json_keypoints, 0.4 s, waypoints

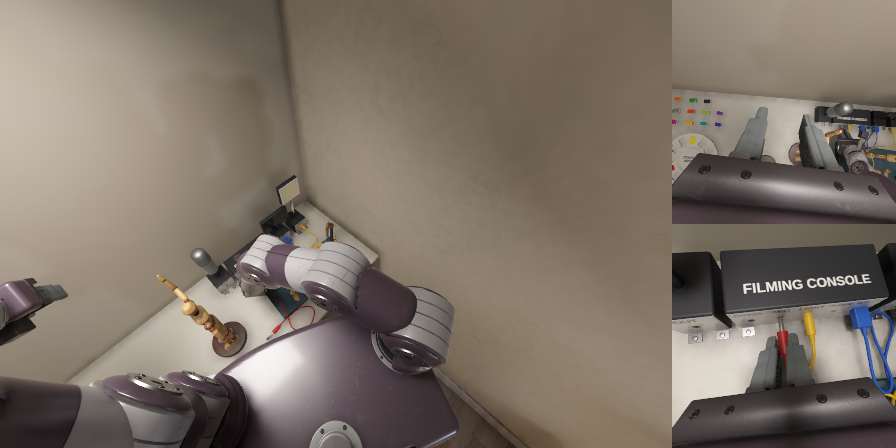R 479 132 43, 59 11 -80, 45 -87 21, 12. L 322 423 477, 54 22 -82, 38 -93 0, 40. Base. Camera 8 -23 923, 54 -20 -82, -34 -94 0
{"right": {"points": [408.3, 118.4, 138.5, 471.8, 146.1, 39.2, 486.3, 118.0, 45.9]}, "left": {"points": [257.9, 397.0, 575.1, 333.7, 394.9, 477.4, 311.0, 450.8, 477.2]}, "base": [0.0, 0.0, 0.000]}

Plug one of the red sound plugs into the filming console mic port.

{"right": {"points": [426.7, 128.9, 139.3, 493.8, 151.6, 41.9, 502.9, 134.1, 46.1]}, "left": {"points": [256.9, 396.6, 575.6, 332.6, 394.4, 477.8, 310.0, 450.4, 477.7]}}
